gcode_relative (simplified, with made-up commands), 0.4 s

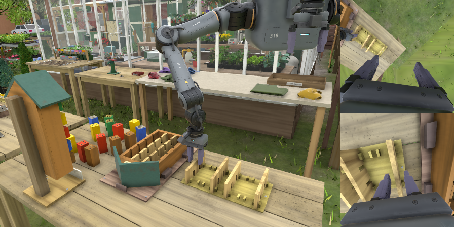R 338 -441 77, 0 0 -100, -50 -86 0, 36. L 318 -40 527, 0 0 -100, 0 100 0, 94. Base. Camera 1220 -489 657, -92 -5 -38, -4 100 -5

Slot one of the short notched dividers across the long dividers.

T1 G91 G1 X-0.5 Y0.0 Z-11.9 A0.0 B0.0 C0.0 S0.5
